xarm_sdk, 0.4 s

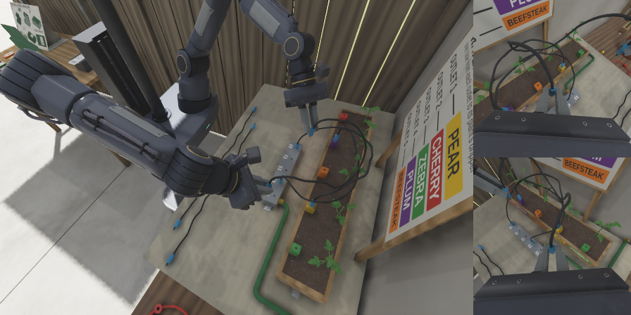R 582 -213 292, 44 48 -76, 72 -70 -3, 13. L 621 21 286, 44 -48 -76, -71 -70 3, 13. Base. Camera 679 -437 769, -35 46 -81, 87 48 -10
right.set_servo_cartesian([582.1, -212.9, 292.0, -178.0, -40.7, 44.5])
right.set_gripper_position(97)
left.set_servo_cartesian([620.5, 20.8, 286.3, 177.7, -40.5, -43.7])
left.set_gripper_position(97)
base.move(0.0, 0.0, 0.0)

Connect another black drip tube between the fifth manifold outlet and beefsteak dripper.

right.set_servo_cartesian([579.3, -183.3, 236.9, -178.1, -43.5, 44.1])
right.set_gripper_position(0)
left.set_servo_cartesian([687.0, 16.4, 258.5, 177.9, -43.7, -43.2])
left.set_gripper_position(0)
base.move(0.0, 0.1, 0.0)
